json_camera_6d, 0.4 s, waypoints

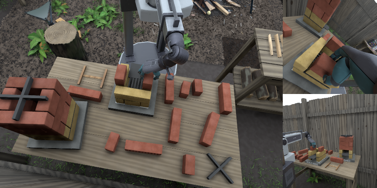R 39 -87 898, -3 42 90, -98 -17 5, 55, tips 11 14 122, 21 84 123, 4 85 124, -12 85 120, -26 82 106. Base. Camera 990, 4 -44 -90
{"arm": {"position": [0.039, -0.087, 0.898], "rotation": [-0.174, 0.889, -0.423, -0.984, -0.170, 0.046], "gripper": 0.055, "thumb": [0.011, 0.014, 0.122], "index": [0.021, 0.084, 0.123], "middle": [0.004, 0.085, 0.124], "ring": [-0.012, 0.085, 0.120], "little": [-0.026, 0.082, 0.106]}, "base": [0.000, 0.000, 0.000]}

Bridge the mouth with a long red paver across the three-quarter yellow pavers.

{"arm": {"position": [0.039, -0.086, 0.899], "rotation": [-0.174, 0.890, -0.422, -0.984, -0.170, 0.046], "gripper": 0.075, "thumb": [0.008, 0.003, 0.121], "index": [0.021, 0.093, 0.122], "middle": [0.004, 0.095, 0.123], "ring": [-0.012, 0.095, 0.120], "little": [-0.027, 0.092, 0.103]}, "base": [0.000, 0.000, 0.000]}
